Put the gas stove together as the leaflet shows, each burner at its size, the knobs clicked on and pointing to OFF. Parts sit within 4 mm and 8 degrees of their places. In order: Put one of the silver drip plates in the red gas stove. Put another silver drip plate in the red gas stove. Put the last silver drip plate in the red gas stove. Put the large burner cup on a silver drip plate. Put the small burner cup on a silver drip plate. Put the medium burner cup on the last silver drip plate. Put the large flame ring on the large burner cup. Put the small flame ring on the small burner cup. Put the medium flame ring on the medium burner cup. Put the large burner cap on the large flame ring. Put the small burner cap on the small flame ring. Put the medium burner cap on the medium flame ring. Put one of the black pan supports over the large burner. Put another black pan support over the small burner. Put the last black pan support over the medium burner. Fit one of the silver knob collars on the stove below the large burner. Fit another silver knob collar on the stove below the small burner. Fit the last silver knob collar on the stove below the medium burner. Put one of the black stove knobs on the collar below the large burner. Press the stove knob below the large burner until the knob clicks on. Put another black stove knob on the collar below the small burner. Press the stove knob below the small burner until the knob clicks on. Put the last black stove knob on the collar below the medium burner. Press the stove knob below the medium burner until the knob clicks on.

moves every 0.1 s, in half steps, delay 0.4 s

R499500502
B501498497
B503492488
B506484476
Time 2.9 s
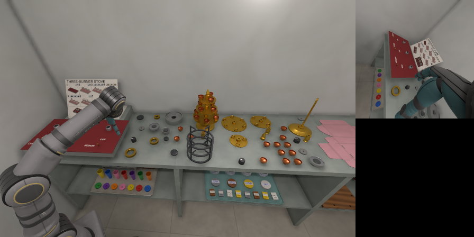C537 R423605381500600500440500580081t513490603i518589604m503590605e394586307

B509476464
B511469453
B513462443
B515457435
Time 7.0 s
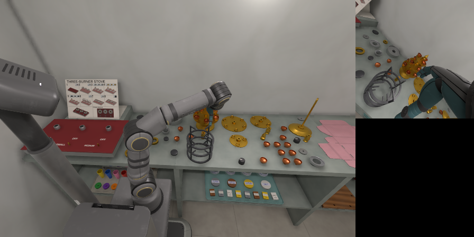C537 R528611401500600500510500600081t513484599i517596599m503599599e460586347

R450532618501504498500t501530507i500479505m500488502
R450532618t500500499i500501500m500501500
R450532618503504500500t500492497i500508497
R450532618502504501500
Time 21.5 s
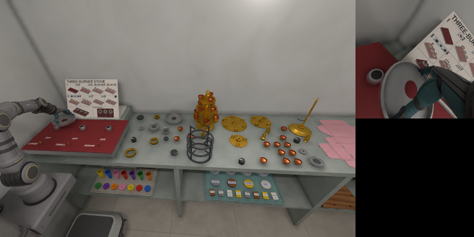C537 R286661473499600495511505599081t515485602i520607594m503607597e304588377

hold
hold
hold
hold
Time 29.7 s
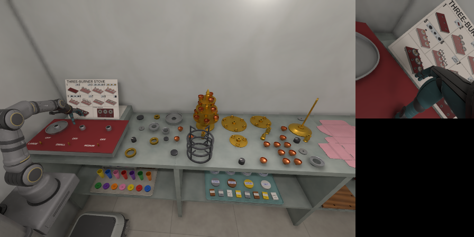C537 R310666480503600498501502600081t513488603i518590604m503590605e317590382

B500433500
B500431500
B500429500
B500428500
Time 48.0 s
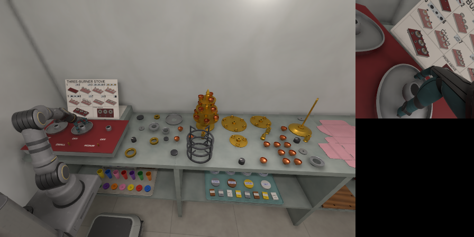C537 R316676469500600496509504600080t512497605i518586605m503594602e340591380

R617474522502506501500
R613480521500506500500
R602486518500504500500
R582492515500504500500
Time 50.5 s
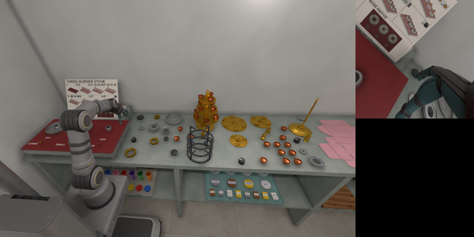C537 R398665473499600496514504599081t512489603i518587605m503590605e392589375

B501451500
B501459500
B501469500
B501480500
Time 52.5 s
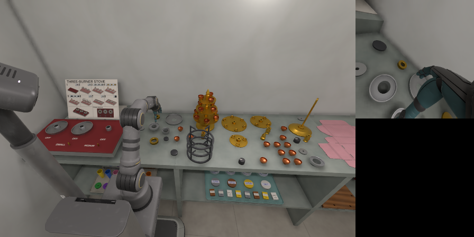C537 R456669483499600496516504599081t512482600i518597600m503598601e445595383

R571550572503506500500
R559554558
R544554544
R528548529
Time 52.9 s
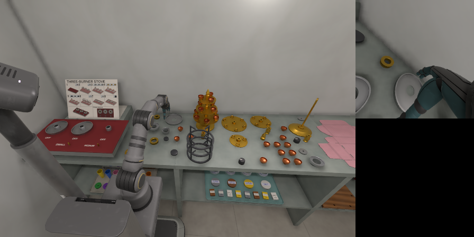C537 R470675497499600497519503598081t512481599i518597600m503598601e452608396

R515538517
R507524508
R503512502
R502506501
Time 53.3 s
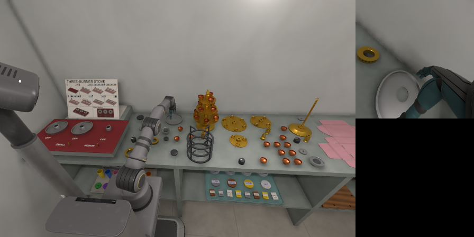C537 R480685507499600497522503598081t512481599i518597600m503598601e457627406

hold
hold
hold
hold
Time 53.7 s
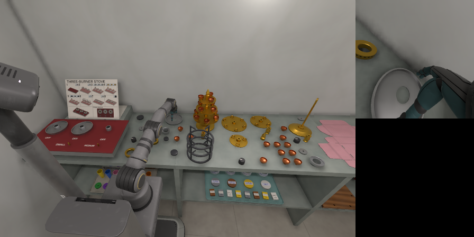C537 R481689509499600498522502598081t512481599i518597600m503598601e458634409

hold
hold
R498498499
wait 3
R501510498501502498500
R502520501
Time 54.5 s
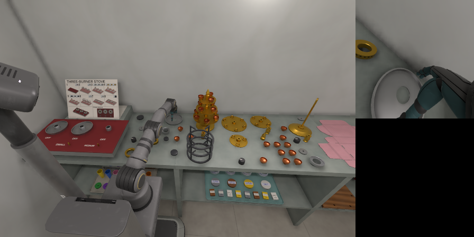C537 R481689509499600498522502598081t512481599i518597600m503598601e458634409

R502532501
R502538501
R500532500
R500522500
R500512500
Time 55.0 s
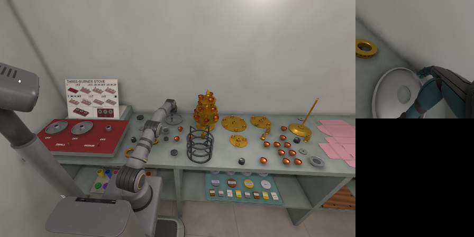C537 R481691509500600498522502597081t512481599i518597600m503598601e458634409

hold
hold
R501502498
Rm500499500
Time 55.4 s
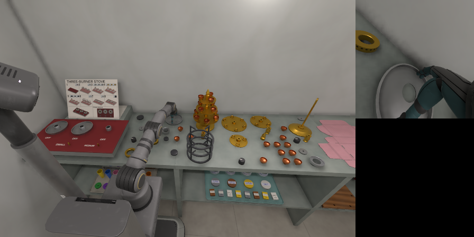C537 R481697509500600498522502597081t512481599i518597600m503598601e458636409

Rt501499500i500499501m500503499
Rt503498500i502508496m500508497
Rm500508497
Rt502497499i502508495m500508496
Rt501495498i502507495m501508496
Rt501494497i501507495m500508496
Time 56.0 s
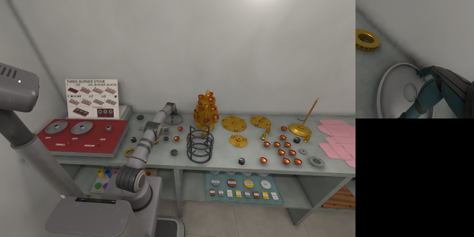C537 R481697509500600499522501597081t513481599i518597600m503599600e458636409

Ri502507495m500508496
Rt501491496i501507495m499508496
Ri501507494m498508495
Rm497508496
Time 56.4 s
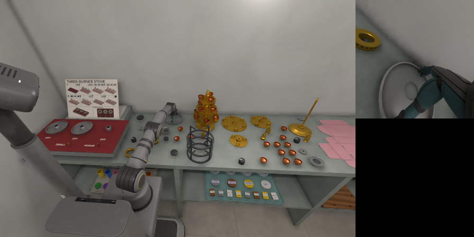C537 R481697509500600498522502597081t515482600i520605595m504604598e458637409

hold
hold
R500494500
R500484500
R499464494
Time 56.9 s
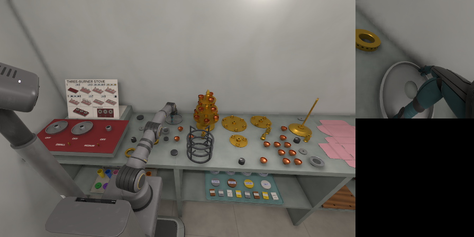C537 R481697509500600498522502597081t515484601i520607593m504606597e458637409

R497448488
R492436471
R487432455
R480432431497500500500
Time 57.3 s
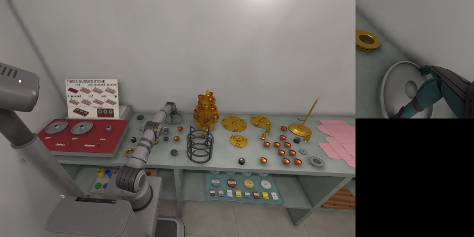C537 R481696509500600498522502597081t515485602i520608593m503607597e458636409

R475434415
R470438401
R469442393497500500500
R468450394
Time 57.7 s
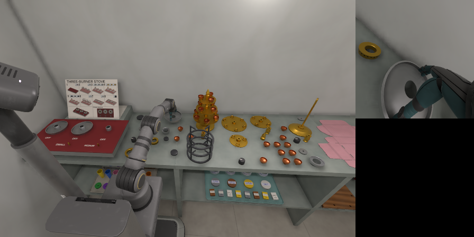C537 R479685503500600499522501597081t515485602i520608593m503607597e457623405

R470458401
R473468416496500502500
R480474431
R486482449
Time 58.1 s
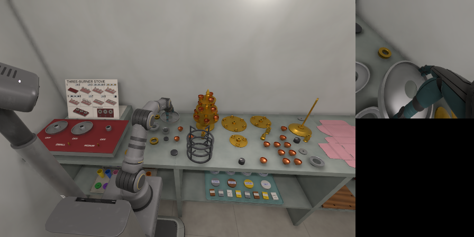C537 R474673484500600498522502597081t515485602i520608593m503607597e452600387

R490486464
R494492478
R496494489
hold
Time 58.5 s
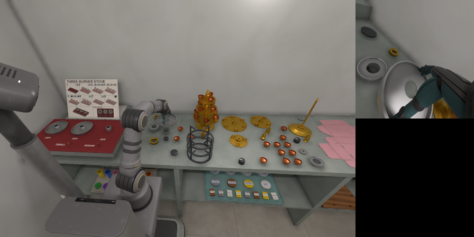C537 R470669471500600497523503597081t515485602i520608593m503607597e449593377

hold
hold
hold
hold
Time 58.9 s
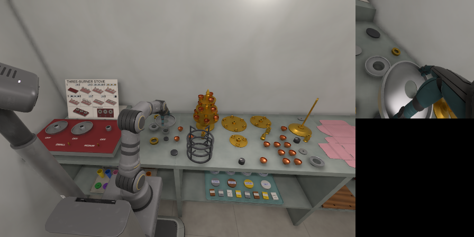C537 R469667467499600496523504597081t515485602i520608593m503607597e448590373

B500503500
B500511500
B499522500
B499534500
R496498499 B499545500
B499553500
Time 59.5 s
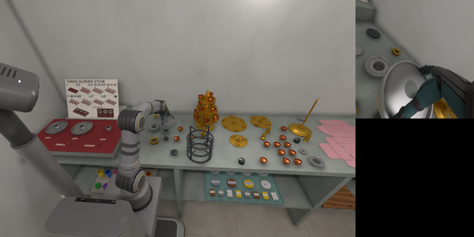C537 R468668467499600496522504597081t515485602i520608593m503607597e447590373

B498559500
B498564500
B498566500
B498566501
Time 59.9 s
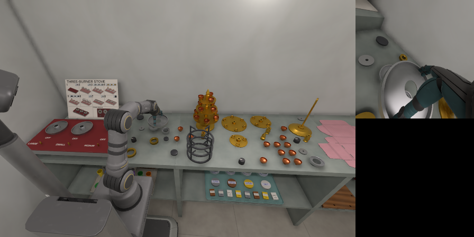C537 R452668468499600496522504597081t515485602i520608593m503607597e434590373

B498563501
B498559500
B499552500
B499544500
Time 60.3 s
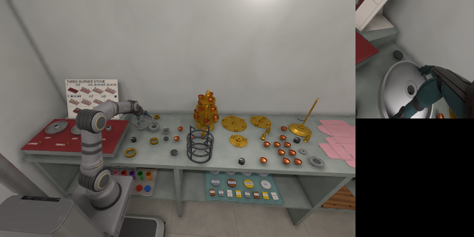C537 R421668470499600496522504597081t515485602i520608593m503607597e400590375

B499533500
B499522500
B500510500
hold
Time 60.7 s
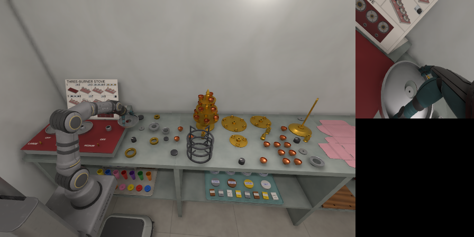C537 R399667471500600496522504597081t515485602i520608593m503607597e381590377

hold
hold
hold
hold
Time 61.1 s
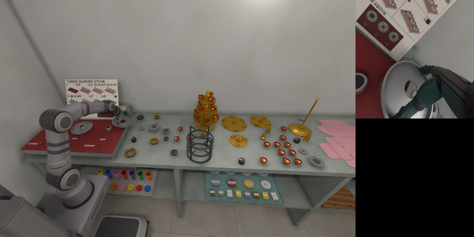C537 R391667472499600496522504597081t515485602i520608593m503607597e371590377

hold
R494498498
R486496495
R470492490
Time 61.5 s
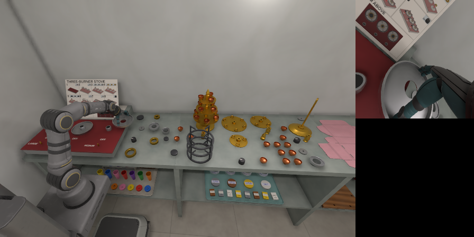C537 R392668472499600496522504597081t515485602i520608593m503607597e371590377

R455490486500500497500
R437486480499500494500
R424486474498500493500
R418490472498500493500
R420496473
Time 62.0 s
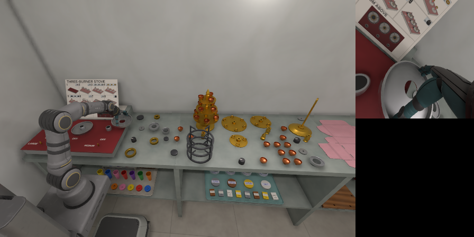C537 R390667471499600496522504597081t515485602i520608593m503607597e370590376

R431506478498500496500
R447514484500500497500
R467522490
R482522494
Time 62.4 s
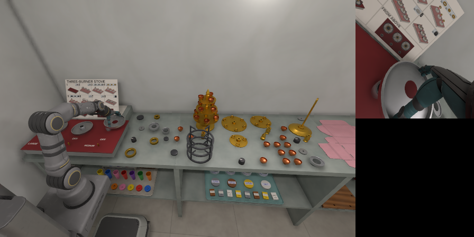C537 R377665467503600495523504597081t515485602i520608593m503607597e365588371

R494518498
hold
R502504501
hold
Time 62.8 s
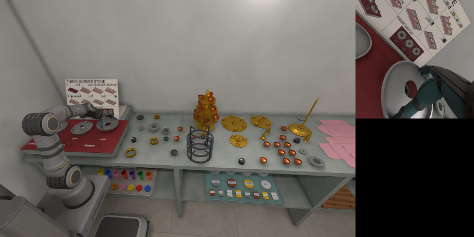C537 R367667463505600495523504597081t515485602i520608593m503607597e363587368

hold
hold
hold
hold
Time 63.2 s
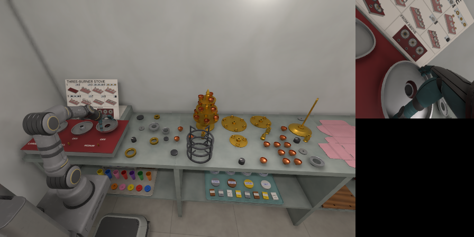C537 R366670463505600495523504597081t515485602i520608593m503607597e363587369

R503500500
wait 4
R502502501498500499500
R502506501
R502508501
R503510500
R503510500
R502512501
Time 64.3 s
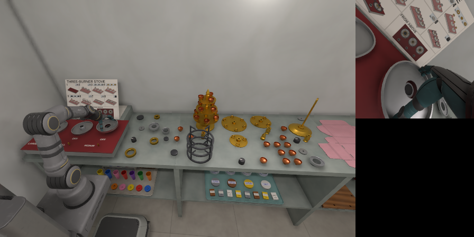C537 R366670463506600494523504597081t515485602i520608593m503607597e363587369

R500510500
R500512500
R500510500
R502512501
